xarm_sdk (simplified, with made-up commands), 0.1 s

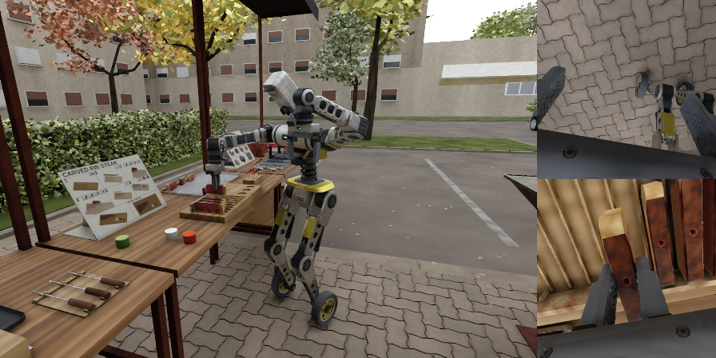R 533 -80 120, 0 0 -100, 86 52 0, 19. L 465 419 322, 0 0 -100, 0 -100 0, 110. Base. Camera 1239 1117 518, -64 -73 -26, -75 66 -1
right.set_servo_cartesian([533.3, -80.1, 119.9, -179.8, 0.2, 121.2])
right.set_gripper_position(147)
left.set_servo_cartesian([464.5, 419.1, 322.5, -180.0, 0.0, 0.1])
left.set_gripper_position(850)
base.move(0.0, 0.0, 0.0)

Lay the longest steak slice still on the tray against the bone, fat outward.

right.set_servo_cartesian([535.9, -78.0, 98.6, -180.0, -0.3, 121.6])
right.set_gripper_position(121)
left.set_servo_cartesian([464.4, 418.6, 322.7, -180.0, 0.0, 0.1])
